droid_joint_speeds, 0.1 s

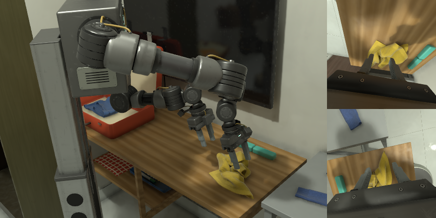R joints 72 5 -115 78 -69 -29 37, 517 -121 903, 24 -20 -95, -76 -65 -5, 60. L joints 0 -4 -31 104 21 -88 -41, 420 46 904, 24 -20 -95, 76 65 5, 44. Torso joints 941. Base. Camera 186 -1294 1727, 4 90 -44, 99 -8 -7

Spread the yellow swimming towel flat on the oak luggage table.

[0.00, 0.00, 0.00, 0.01, 0.00, -0.01, 0.01, 0.46, 0.00, 0.00, 0.00, 0.00, 0.00, 0.00, 0.00, 0.60, 0.000, 0.000, 0.000, 0.12]
